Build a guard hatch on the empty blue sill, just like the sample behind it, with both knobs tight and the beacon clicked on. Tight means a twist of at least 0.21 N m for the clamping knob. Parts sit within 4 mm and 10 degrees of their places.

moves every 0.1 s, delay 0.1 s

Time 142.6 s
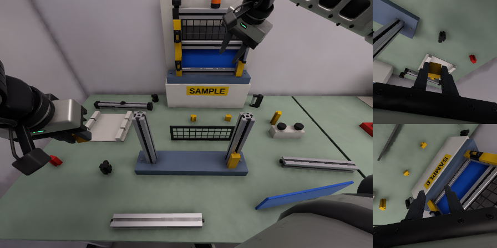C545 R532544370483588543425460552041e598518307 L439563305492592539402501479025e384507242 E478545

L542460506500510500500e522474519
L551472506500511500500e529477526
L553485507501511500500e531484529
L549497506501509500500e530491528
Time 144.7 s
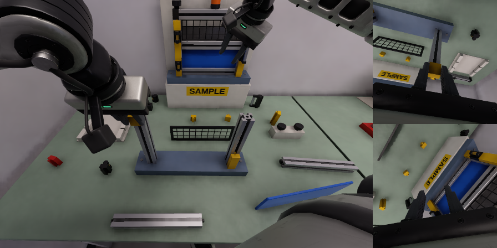C545 R532544370482588543425459552041e598518307 L469558309501591541400500501025e402500261 E478545

L500538500
L500539500
L500540500
L500540500e503517509
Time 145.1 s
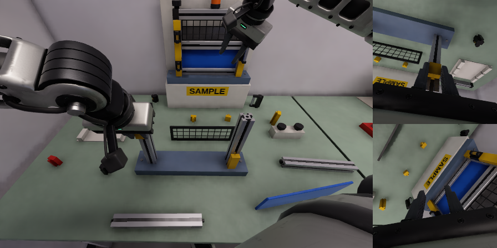C545 R532544370483588543425459552041e598518307 L469573309500592540400500501025e402506264 E478545

L500540500
L500540500
L500540500
L500539500
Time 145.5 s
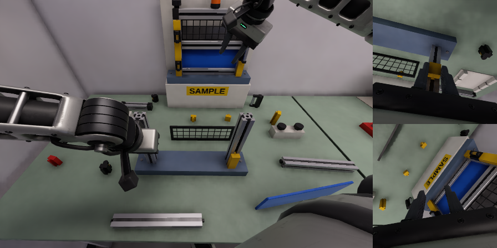C545 R532544370483588543425459552041e598518307 L469590309500592540400500501025e404515268 E478545

L500535500
L500529499
L500521499
L500514500
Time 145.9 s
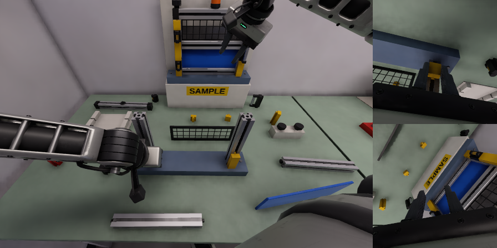C545 R532544370483588543425459552041e598518307 L469607308500592540400500501025e406526271 E478545

L500507500
hold
hold
L500501500499500501523
